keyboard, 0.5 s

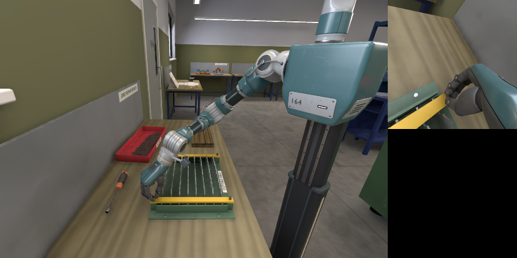R -141 494 527, -1 100 2, -82 1 -57, 0, tips 15 38 124, 23 54 125, 6 52 125, -10 41 57, -22 40 52. Base. Camera 553, 1 38 93, 100 -2 0

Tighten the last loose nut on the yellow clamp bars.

> a1 k1 e58 j1 ring 0 2 0 little 0 1 -1
